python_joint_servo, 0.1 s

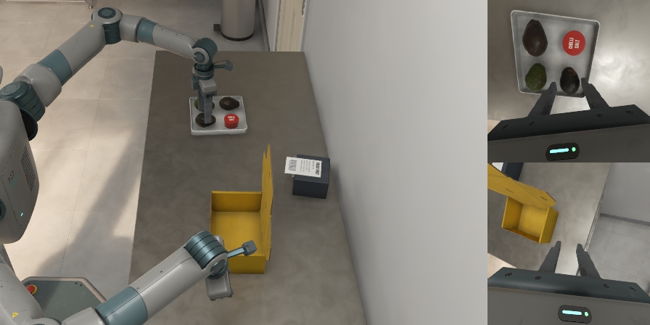R joints 106 53 -95 93 -70 75 32, 672 -274 187, 18 37 -91, 17 -93 -34, 40. L joints 105 67 -109 91 96 -85 43, 590 522 58, 0 0 -100, 34 -94 0, 63. Torso joints 638. Base. Camera 658 -1040 1316, 4 72 -69, 100 -1 4
right.servo_j([1.849, 0.917, -1.663, 1.615, -1.224, 1.307, 0.551])
right.gripper.move(0.040)
left.servo_j([1.833, 1.166, -1.897, 1.583, 1.670, -1.483, 0.743])
left.gripper.move(0.063)
torso.move(0.638)
base.move(0.000, 0.000, 0.000)

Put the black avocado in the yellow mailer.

left.servo_j([1.789, 1.166, -1.902, 1.586, 1.653, -1.436, 0.743])
